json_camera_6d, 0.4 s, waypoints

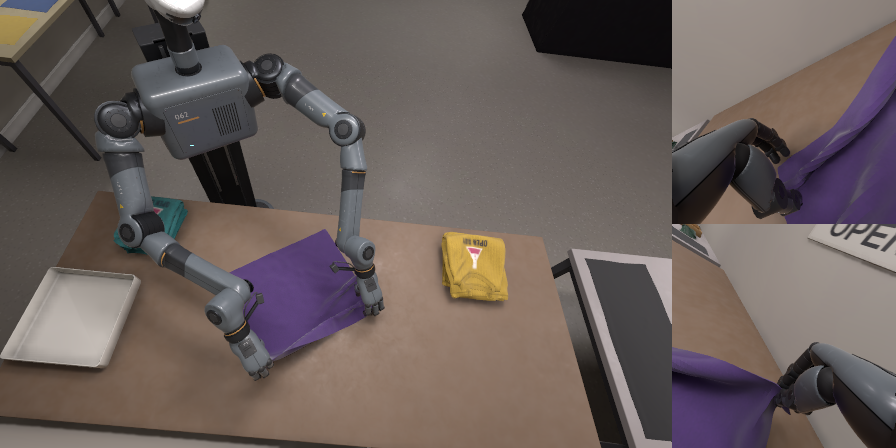R -195 391 878, 6 65 76, 57 60 -56, 0, tips 16 43 124, 24 53 126, 6 50 126, -13 48 121. L 91 263 1058, -8 51 86, -46 -78 42, 48, tips 17 -14 123, 26 -79 125, 6 -79 125, -15 -79 121. Base. Camera 1085, 7 -49 -87
{"right": {"position": [-0.195, 0.391, 0.878], "rotation": [0.818, -0.465, 0.337, 0.572, 0.602, -0.557], "gripper": 0.000, "thumb": [0.016, 0.043, 0.124], "index": [0.024, 0.053, 0.126], "middle": [0.006, 0.050, 0.126], "ring": [-0.013, 0.048, 0.121]}, "left": {"position": [0.091, 0.263, 1.058], "rotation": [-0.887, 0.359, -0.291, -0.456, -0.784, 0.421], "gripper": 0.048, "thumb": [0.017, -0.014, 0.123], "index": [0.026, -0.079, 0.125], "middle": [0.006, -0.079, 0.125], "ring": [-0.015, -0.079, 0.121]}, "base": [0.000, 0.000, 0.000]}

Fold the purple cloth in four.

{"right": {"position": [-0.196, 0.392, 0.878], "rotation": [0.819, -0.465, 0.336, 0.571, 0.603, -0.557], "gripper": 0.000, "thumb": [0.021, 0.074, 0.109], "index": [0.022, 0.034, 0.117], "middle": [0.006, 0.039, 0.120], "ring": [-0.013, 0.048, 0.121]}, "left": {"position": [0.084, 0.269, 1.080], "rotation": [-0.888, 0.351, -0.296, -0.452, -0.785, 0.423], "gripper": 0.048, "thumb": [0.017, -0.014, 0.123], "index": [0.026, -0.078, 0.125], "middle": [0.006, -0.079, 0.125], "ring": [-0.015, -0.079, 0.121]}, "base": [0.000, 0.000, 0.000]}
